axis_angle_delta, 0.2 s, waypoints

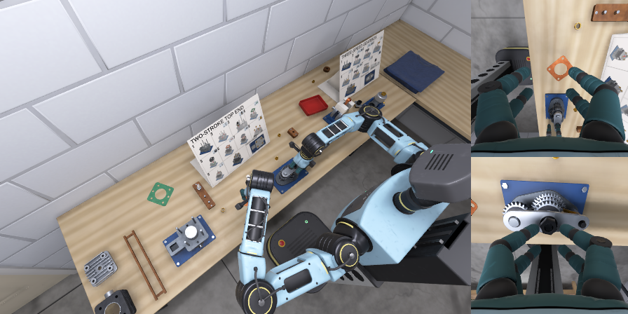R 377 -4 121, -1 -2 -100, 5 -100 2, 28, tips 19 -22 131, 19 22 131, -19 22 131, -19 -22 131. L 359 303 220, 0 0 -100, 100 -1 0, 53, tips 19 35 131, 19 -35 131, -19 -35 131, -19 35 131. Base. Camera 227 537 1068, 35 -31 -88, -60 -80 4

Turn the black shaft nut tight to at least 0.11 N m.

right position: 0.5 -1.2 0.1; rotation: 0.01 0.01 1.00 39.8; thumb: 0.0 0.0 0.0; index: 0.0 0.0 0.0; middle: 0.0 0.0 -0.1; ring: 0.0 0.0 0.0
left position: 0.0 0.0 0.0; gripper: 5.3; thumb: 0.0 0.0 0.0; index: 0.0 0.0 0.0; middle: 0.0 0.0 0.0; ring: 0.0 0.1 0.1
